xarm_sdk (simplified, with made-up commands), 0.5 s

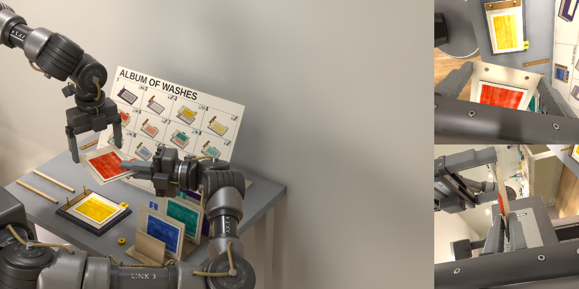R 431 -91 211, -56 83 0, 1 0 -100, 9. L 422 11 218, 0 0 -100, 98 -19 0, 100. Camera -325 -1206 1136, 57 61 -54, 72 -69 -2
right.set_servo_cartesian([431.0, -91.5, 211.2, -90.3, -0.2, 34.0])
right.set_gripper_position(73)
left.set_servo_cartesian([422.0, 11.1, 218.2, -179.9, 0.0, 79.0])
left.set_gripper_position(769)

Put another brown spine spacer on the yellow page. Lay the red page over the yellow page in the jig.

right.set_servo_cartesian([439.2, -103.8, 211.4, -90.1, -0.2, 34.1])
right.set_gripper_position(153)
left.set_servo_cartesian([423.3, 22.7, 216.5, -180.0, 0.0, 79.0])
left.set_gripper_position(746)
